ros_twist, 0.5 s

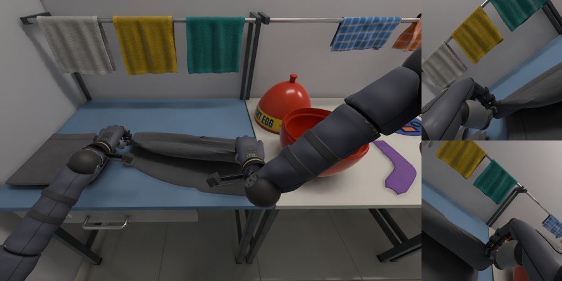R 542 -91 902, 57 0 -82, 82 0 57, 0, tips 15 44 123, 19 59 126, 4 58 126, -12 51 122, -28 52 109. L 647 320 860, 57 0 -82, -82 0 -57, 0, tips 16 -46 121, 22 -60 126, 3 -57 125, -12 -52 122, -28 -54 109. Base. Head 0 42. Camera 134 1 1327, 74 0 -67, 0 -100 0

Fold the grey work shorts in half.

right_twist: {linear: {x: -0.018, y: -0.001, z: -0.023}, angular: {x: 0.00, y: 0.00, z: 0.00}}
right_gripper: {position: 0.000}
right_thumb: {thumb_x: 0.000, thumb_y: 0.000, thumb_z: 0.000}
right_index: {index_x: 0.000, index_y: 0.000, index_z: 0.000}
right_middle: {middle_x: 0.000, middle_y: 0.000, middle_z: 0.000}
right_ring: {ring_x: 0.000, ring_y: 0.000, ring_z: 0.000}
right_little: {little_x: 0.000, little_y: 0.000, little_z: 0.000}
left_twist: {linear: {x: -0.010, y: 0.001, z: -0.012}, angular: {x: 0.00, y: -0.02, z: 0.00}}
left_gripper: {position: 0.000}
left_thumb: {thumb_x: 0.000, thumb_y: 0.000, thumb_z: 0.000}
left_index: {index_x: 0.000, index_y: 0.000, index_z: 0.000}
left_middle: {middle_x: 0.000, middle_y: 0.000, middle_z: 0.000}
left_ring: {ring_x: 0.000, ring_y: 0.000, ring_z: 0.000}
left_little: {little_x: 0.000, little_y: 0.000, little_z: 0.000}
cmd_vel: {linear: {x: 0.000, y: 0.000}, angular: {z: 0.000}}
head: {pan: 0.00, tilt: 0.00}
